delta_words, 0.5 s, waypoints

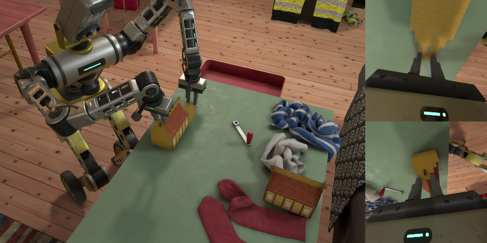R -75 790 856, 13 95 28, -91 0 41, 23. L 46 931 1126, 0 100 0, -91 0 41, 23. Base. Camera 1663, 0 68 73, 100 0 0

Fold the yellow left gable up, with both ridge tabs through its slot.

R down 1 tipaway 0 close 1 L left 2 up 39 near 6 tipnear 4 tipleft 2 close 1 B500500500
